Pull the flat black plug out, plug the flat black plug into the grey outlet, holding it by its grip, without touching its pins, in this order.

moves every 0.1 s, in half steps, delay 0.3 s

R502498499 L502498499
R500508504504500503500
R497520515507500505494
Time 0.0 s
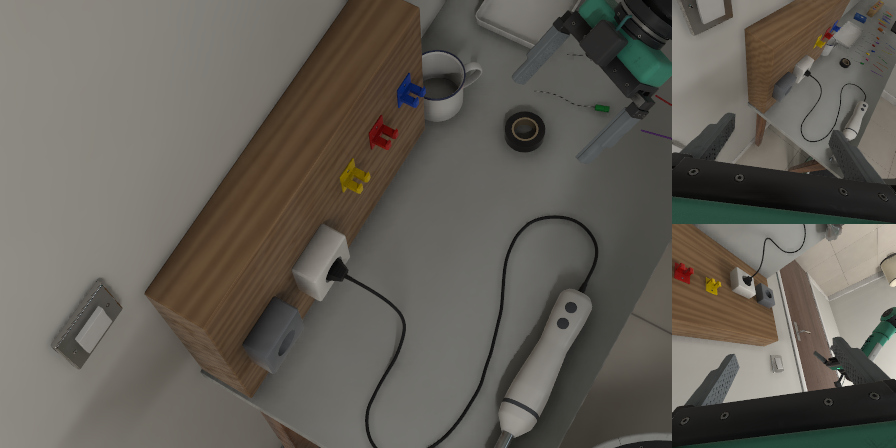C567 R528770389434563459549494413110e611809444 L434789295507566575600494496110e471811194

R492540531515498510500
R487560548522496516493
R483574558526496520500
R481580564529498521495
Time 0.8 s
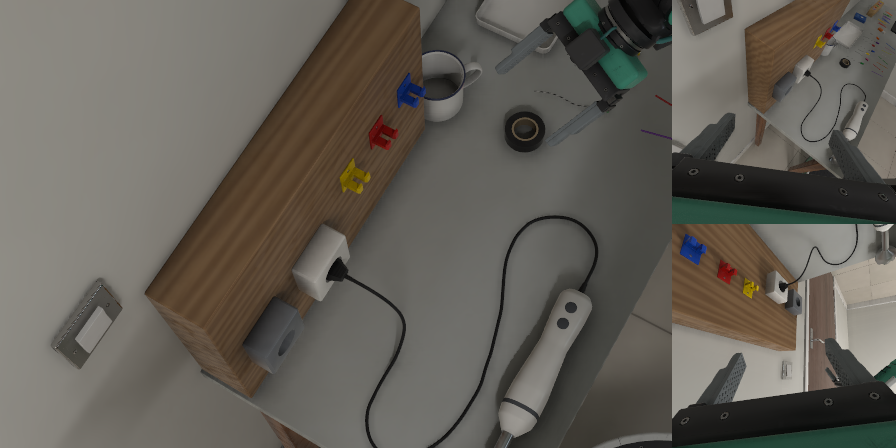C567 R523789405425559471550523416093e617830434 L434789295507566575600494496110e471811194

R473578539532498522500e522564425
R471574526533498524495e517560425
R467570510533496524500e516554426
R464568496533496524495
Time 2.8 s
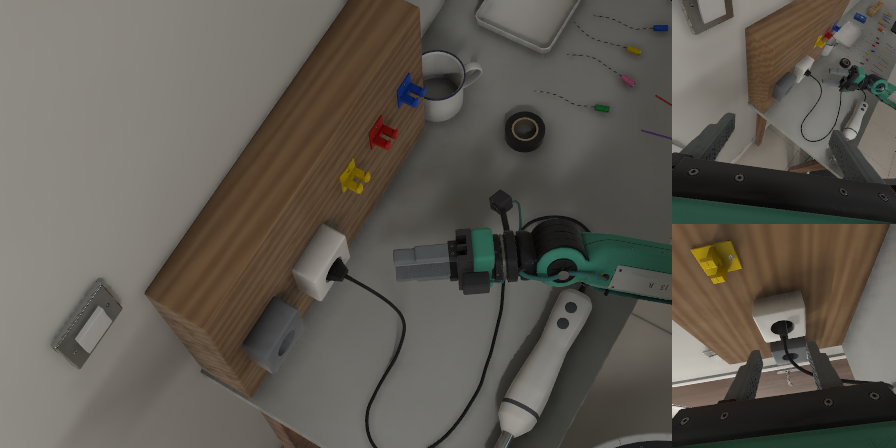C567 R482854380400500496500600500052e628872369 L434789294507566575600494496110e471811194

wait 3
R504496503
hold
hold
R500498500500500500493
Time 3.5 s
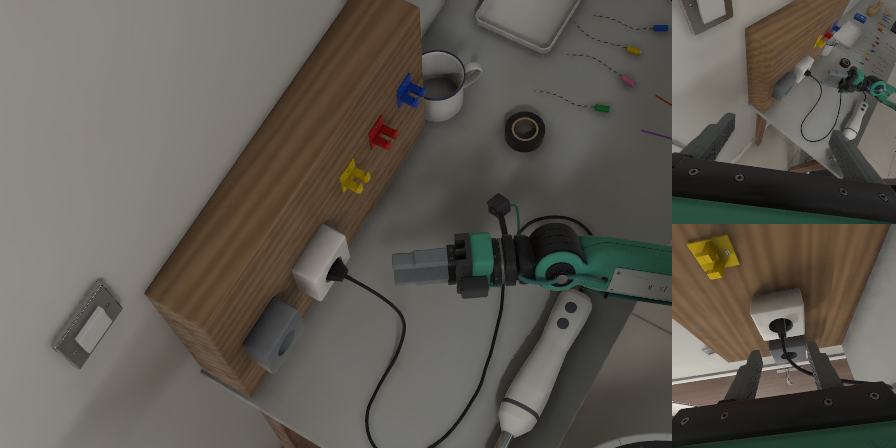C567 R482854379400500496500600500052e628872370 L434789294507566575600494496110e471811194

R486498498
R470498498500500500485
R453496496
R445496495
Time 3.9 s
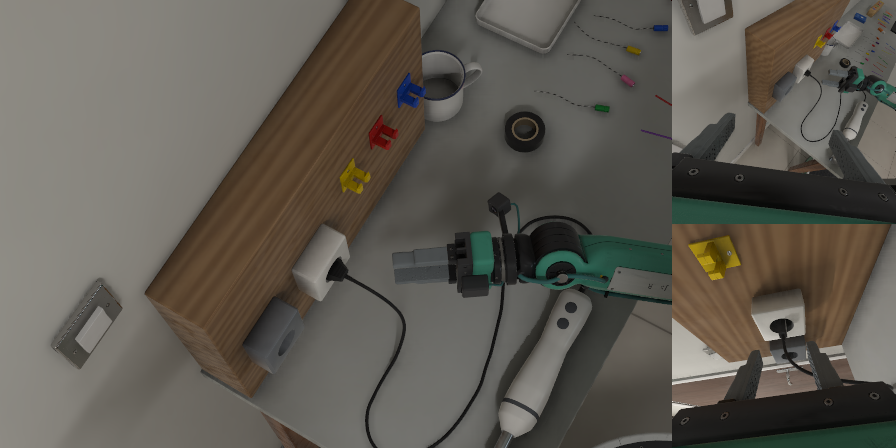C567 R481854380400500496500600500045e627872369 L434789294507566575600494496110e471811194

R450496495
R460496496500500500496 L504498500
R468496499
R473498501
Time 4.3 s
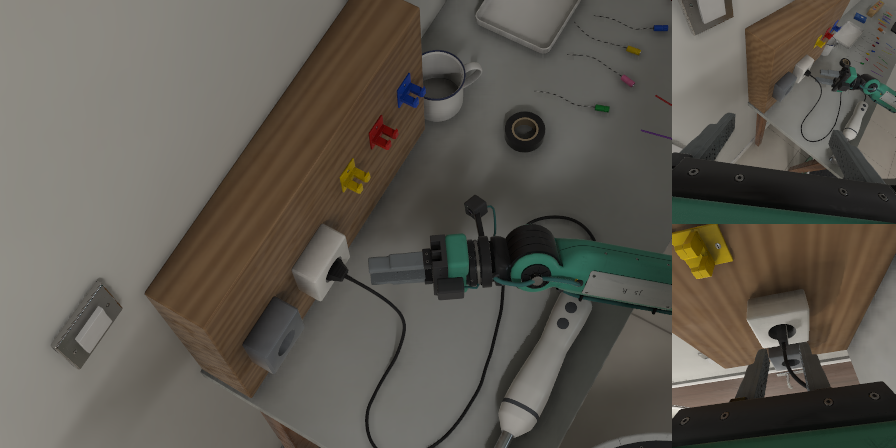C567 R472853379400500496500600500036e617874368 L434789294507566575600494496110e471811194

R485500501
hold
hold
R504498500500500500468
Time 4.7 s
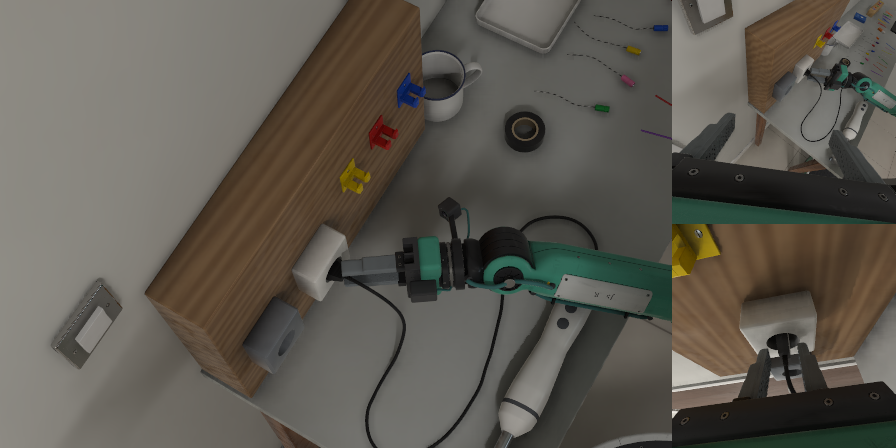C567 R464853378400500496500600500032e609875367 L434789294507566575600494496110e471811194

hold
hold
hold
hold
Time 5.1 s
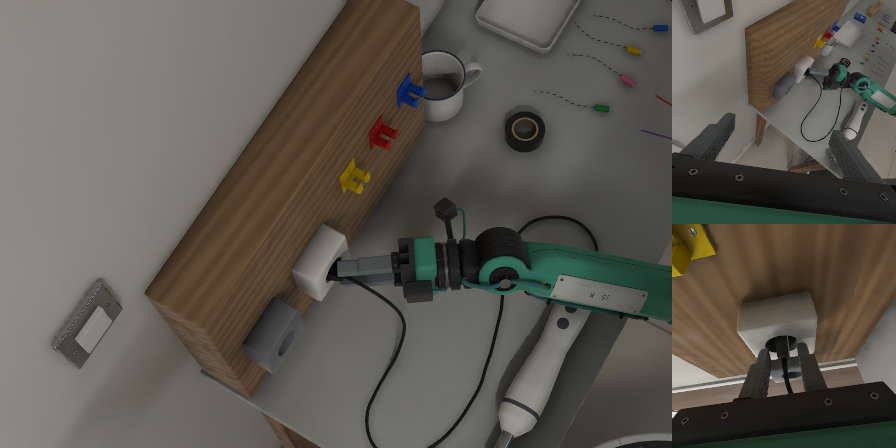C567 R463853378400500496500600500021e608875366 L434789294507566575600494496110e471811194

hold
R509498495
R518498491
R527498486
R534498482
R538498478
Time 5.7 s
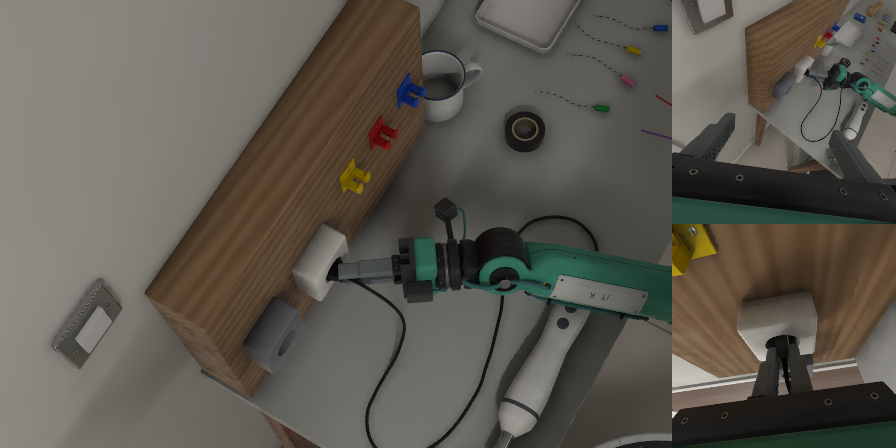C567 R463853378400500496500600500012e608875366 L434789294507566575600494496110e471811194

R535498480
R528500485
R521500489
R512498494
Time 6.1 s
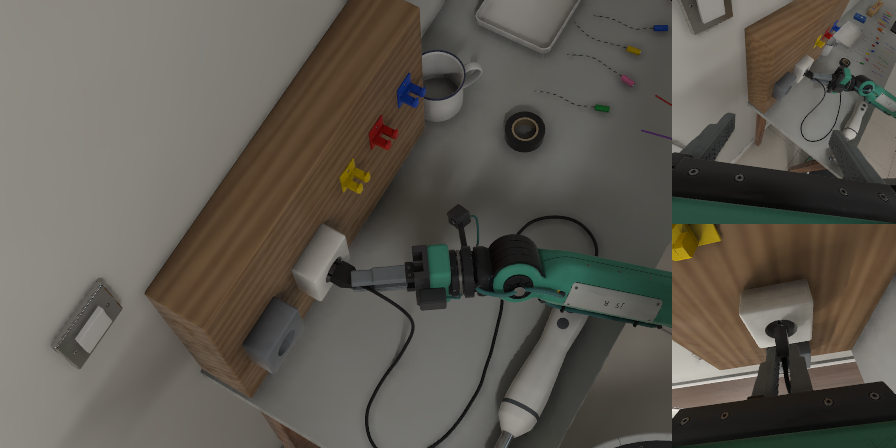C567 R470853374400500496500600500012e615875362 L434789294507566575600494496110e471811194

hold
hold
hold
R495498491
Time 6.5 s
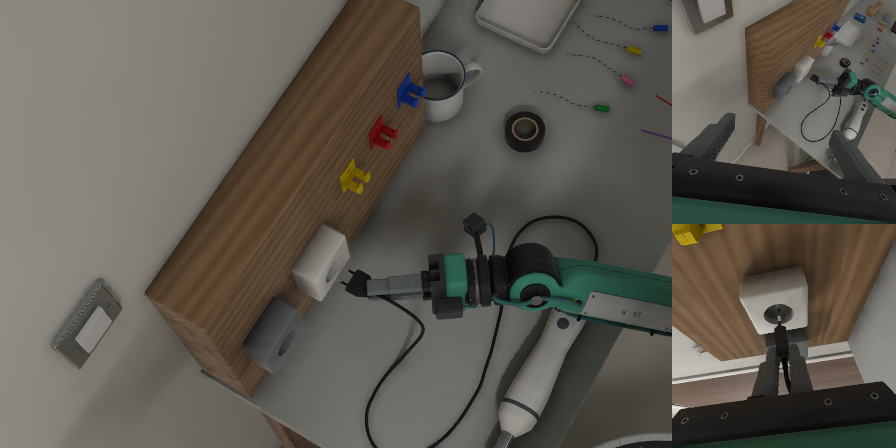C567 R473853372400500496500600500012e618875360 L434789294507566575600494496110e471811194

R489498479
R478498462
R469498449
R460498437
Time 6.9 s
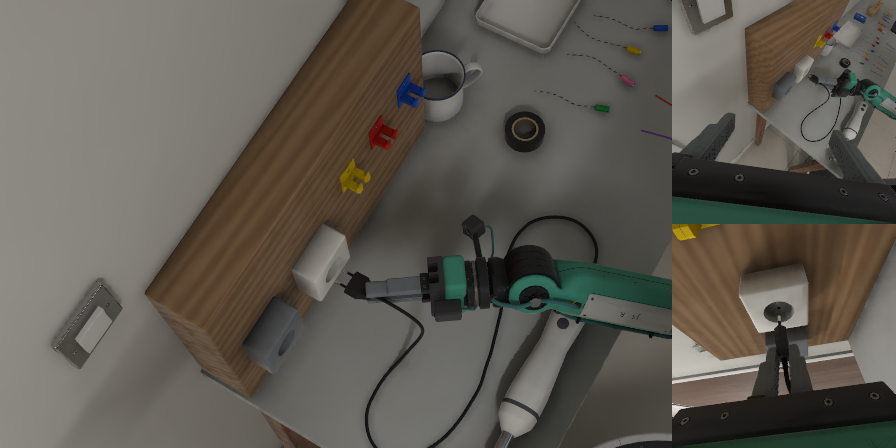C567 R472853371400500496500600500012e617875359 L434789294507566575600494496110e471811194

R458498432
R461498435
R468500447
R478498462
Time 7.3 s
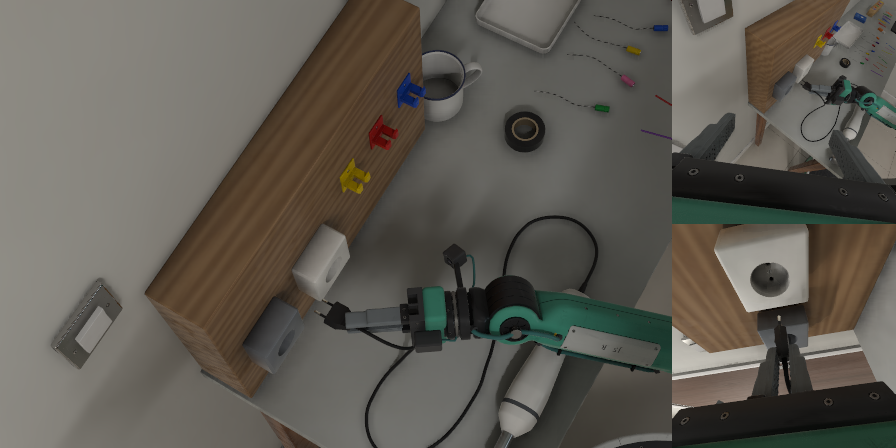C567 R463853357400500496500600500012e607876344 L434789294507566575600494496110e471811194

R487498475
R494498489
hold
R503498501
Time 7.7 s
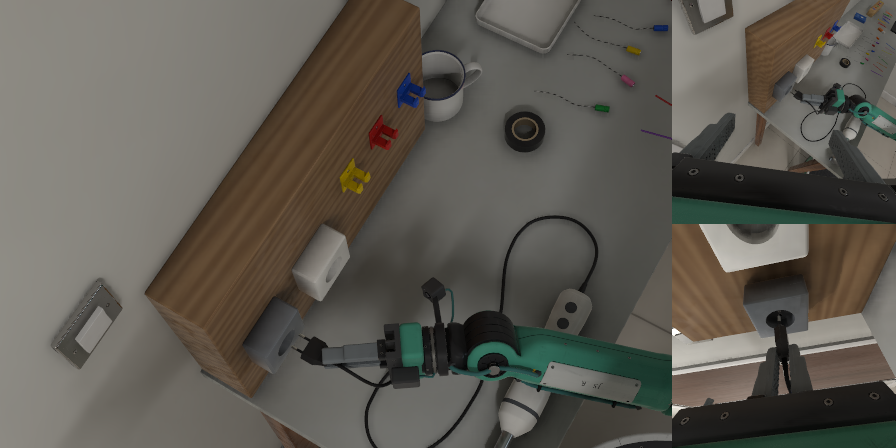C567 R457853348400500496500600500012e602875336 L434789294507566575600494496110e471811194

hold
R501498502
R494498505
R487498509
R485498510
R486498512
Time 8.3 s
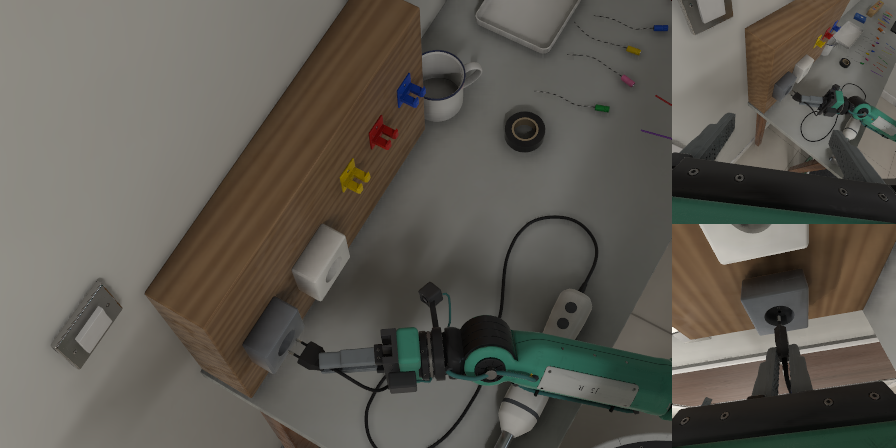C567 R456853347400500496500600500012e601875335 L434789294507566575600494496110e471811194

R486498512
R486498512
R486498512
R484498513e476500506
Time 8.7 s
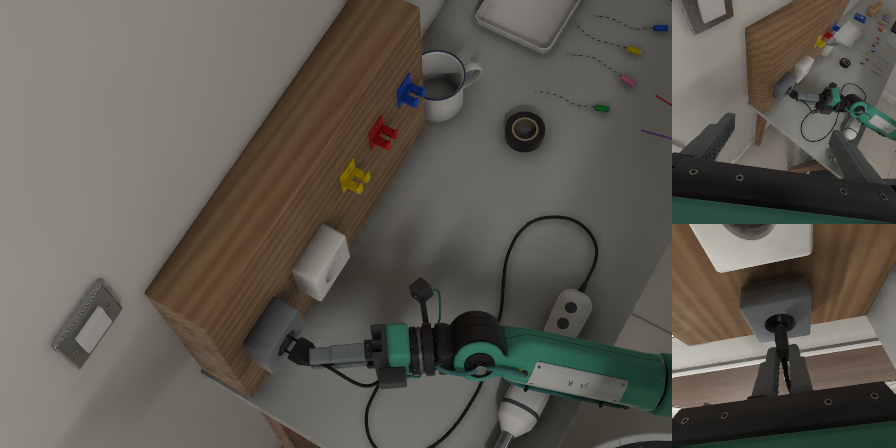C567 R453853349400500496500600500012e598875337 L434789294507566575600494496110e471811194

R482498514
R481498515
R479498516
R477498517
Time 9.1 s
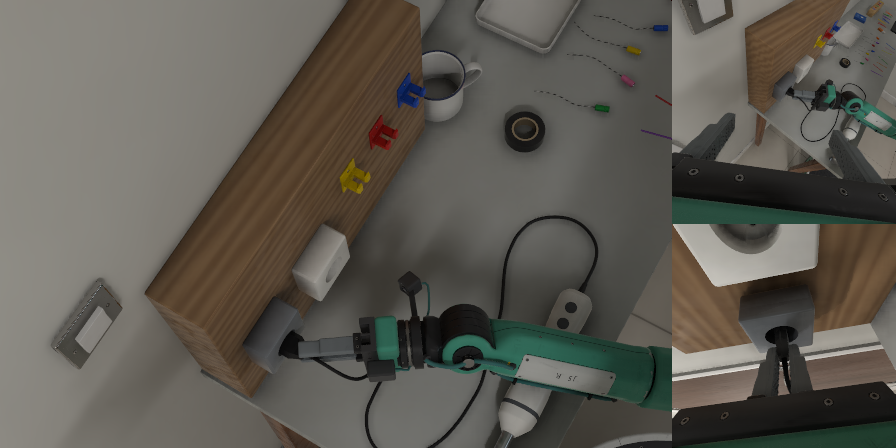C567 R449853352400500496500600500012e593875340 L434789294507566575600494496110e470811194

R482498514
hold
R495498507
R504498500
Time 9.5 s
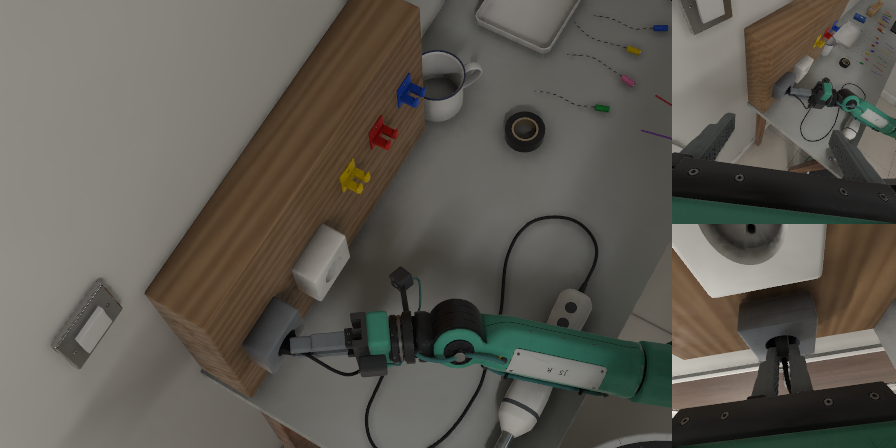C567 R447853353400500495500600500012e591875341 L434789294507566575600494496110e471811194

R506498499
hold
hold
hold
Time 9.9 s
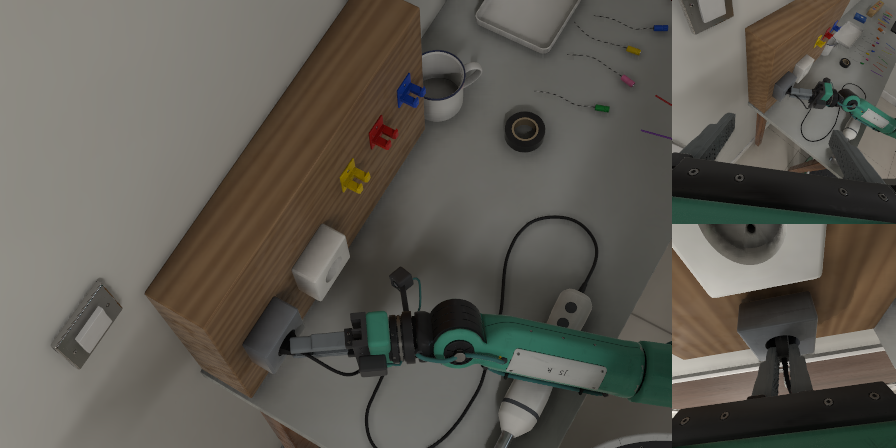C567 R447853353400500495500600500012e592875341 L433790294507566575600493496110e470811194

R504498500500502500524
hold
hold
hold
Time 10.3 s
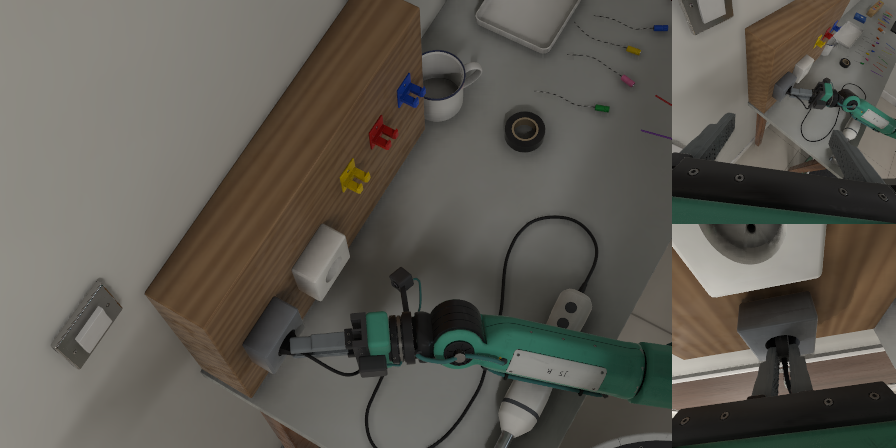C567 R447853353400500495500600500012e592875340 L434789294507566575600494496110e470811194

R505498502500500500504
R517498502
R530498502498500501508
R549498504
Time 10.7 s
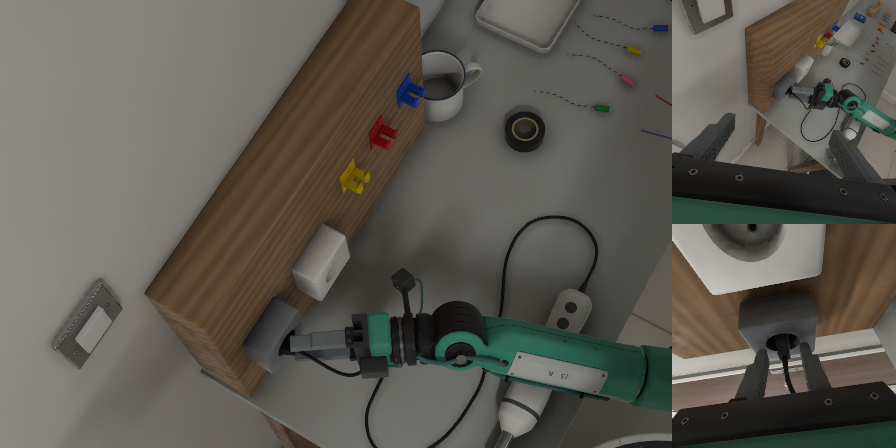C567 R447853352400500496500600500040e592875339 L434789294507566575600494496110e471811194

R564498505501500502508
R570496504e561502500
R565496504500500500504e557498484
R551498503e542496485
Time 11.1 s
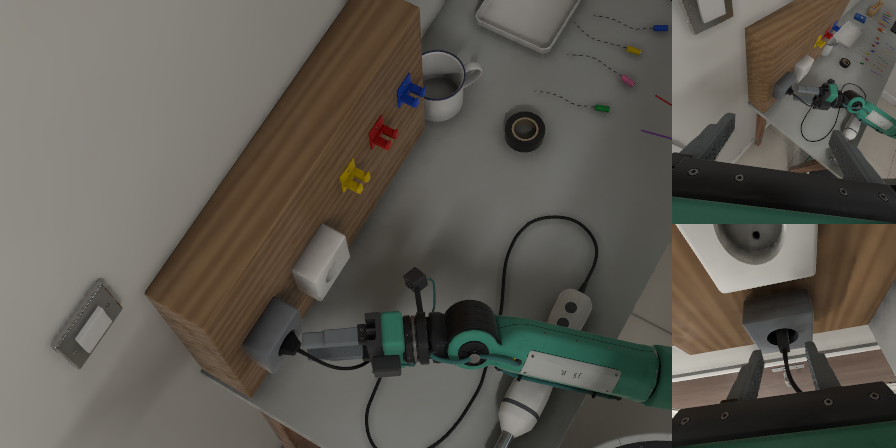C567 R455853353400500496500600500056e602876340 L434789294507566575600494496110e470811194

R533498503e528498497
R517498502e513500502
Re504500503
hold
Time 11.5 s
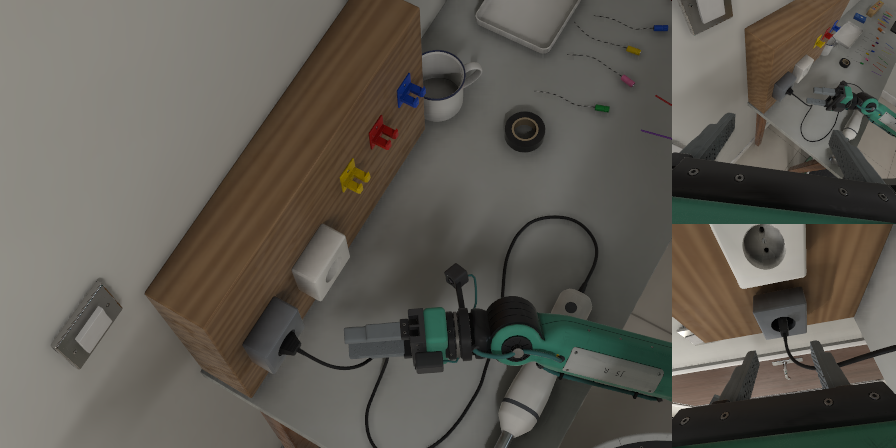C567 R467853353400500496500600500060e612875337 L434789294507566575600494496110e471811194

hold
hold
hold
hold
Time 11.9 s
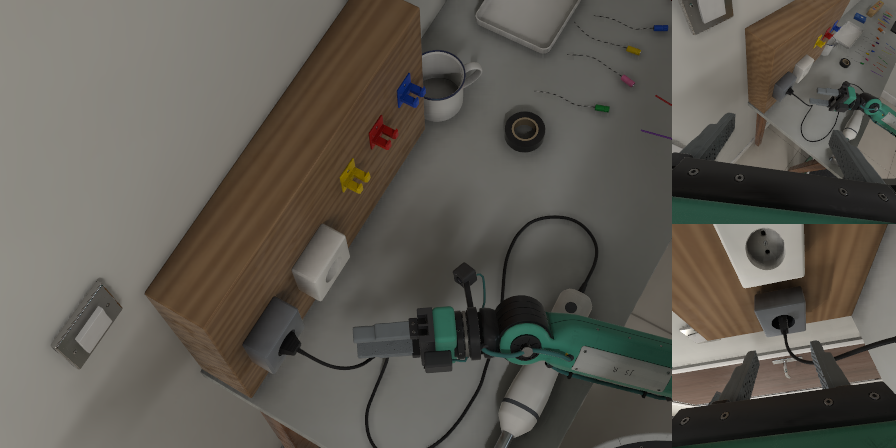C567 R468853354400500496500600500060e612875337 L434789294507566575600494496110e471811194

hold
hold
hold
hold
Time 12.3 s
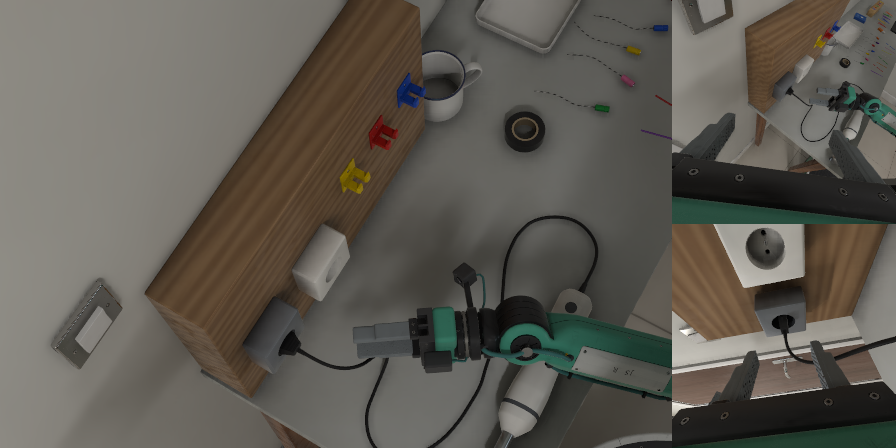C567 R468853353400500496500600500060e612875337 L434789294507566575600494496110e471811194

hold
hold
hold
hold
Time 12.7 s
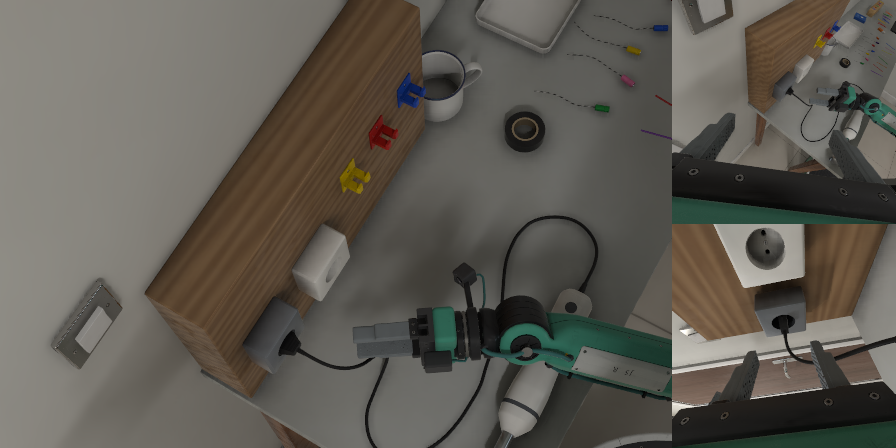C567 R468853353400500496500600500060e612875337 L434789294507566575600494496110e471811194

done
